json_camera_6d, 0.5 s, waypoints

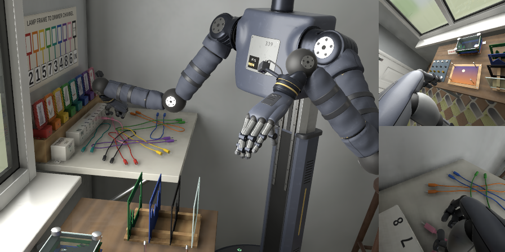R -334 -47 1903, -34 65 68, 89 -2 46, 7, tips 17 31 106, 18 63 108, 7 43 74, -10 41 66, -22 39 60. L 165 48 1030, -5 94 34, 79 -17 59, 96, tips 15 12 123, 21 -106 124, 4 -106 125, -13 -107 122, -28 -104 102. Base. Camera 646, 5 -94 -34
{"right": {"position": [-0.334, -0.047, 1.903], "rotation": [-0.315, -0.759, 0.570, 0.885, -0.019, 0.465], "gripper": 0.007, "thumb": [0.017, 0.031, 0.106], "index": [0.018, 0.063, 0.108], "middle": [0.007, 0.043, 0.074], "ring": [-0.010, 0.041, 0.066], "little": [-0.022, 0.039, 0.060]}, "left": {"position": [0.165, 0.048, 1.030], "rotation": [-0.609, -0.297, 0.736, 0.792, -0.170, 0.587], "gripper": 0.096, "thumb": [0.015, 0.012, 0.123], "index": [0.021, -0.106, 0.124], "middle": [0.004, -0.106, 0.125], "ring": [-0.013, -0.107, 0.122], "little": [-0.028, -0.104, 0.102]}, "base": [0.000, 0.000, 0.000]}

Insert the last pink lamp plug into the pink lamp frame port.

{"right": {"position": [-0.347, -0.021, 1.933], "rotation": [-0.306, -0.755, 0.580, 0.891, -0.011, 0.455], "gripper": 0.007, "thumb": [0.017, 0.031, 0.106], "index": [0.018, 0.063, 0.108], "middle": [0.007, 0.043, 0.074], "ring": [-0.010, 0.041, 0.066], "little": [-0.021, 0.039, 0.059]}, "left": {"position": [0.165, 0.048, 1.029], "rotation": [-0.609, -0.297, 0.736, 0.792, -0.170, 0.587], "gripper": 0.096, "thumb": [0.015, 0.012, 0.123], "index": [0.021, -0.106, 0.124], "middle": [0.004, -0.106, 0.125], "ring": [-0.013, -0.107, 0.122], "little": [-0.028, -0.104, 0.102]}, "base": [0.000, 0.000, 0.000]}
